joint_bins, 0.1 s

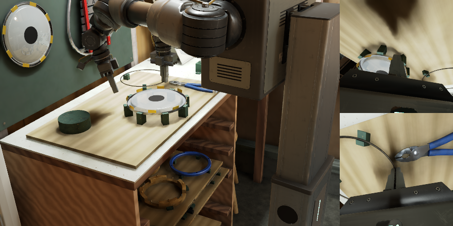R joints 92 24 -122 74 -60 10 45, 603 -272 952, 0 0 -100, -99 -12 0, 2. L joints 95 -12 -139 43 -53 54 20, 609 29 1009, -24 -14 -96, 69 -72 -7, 0. Torso joints 863. Base. Camera -407 1025 1576, 55 -72 -43, -81 -59 -4

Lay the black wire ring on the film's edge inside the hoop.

132 129 129 132 125 128 129 0 128 128 128 129 128 127 128 0 128 128 128 128
